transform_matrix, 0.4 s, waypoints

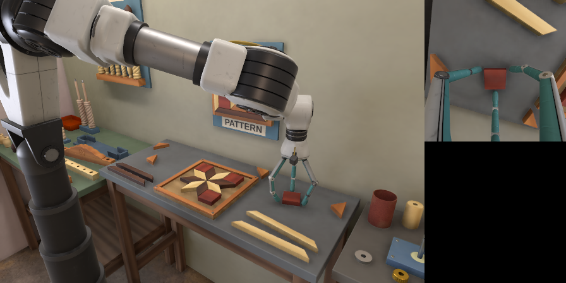R 512 -478 19, 0 0 -100, 15 99 0, 76, tips 0 -44 199, 39 23 199, -38 22 199. Base. Camera -253 -787 563, 71 58 -40, 62 -78 -4
matrix: -0.988 0.155 0.000 0.512 0.155 0.988 -0.001 -0.478 0.000 -0.001 -1.000 0.019; gripper: 0.076; thumb: 0.000 -0.044 0.199; index: 0.039 0.023 0.199; middle: -0.038 0.022 0.199
base: 0.000 0.000 0.000

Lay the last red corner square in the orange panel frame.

matrix: -0.988 0.155 0.001 0.512 0.155 0.988 -0.001 -0.478 -0.001 -0.001 -1.000 0.017; gripper: 0.070; thumb: 0.000 -0.039 0.199; index: 0.034 0.020 0.199; middle: -0.034 0.020 0.199
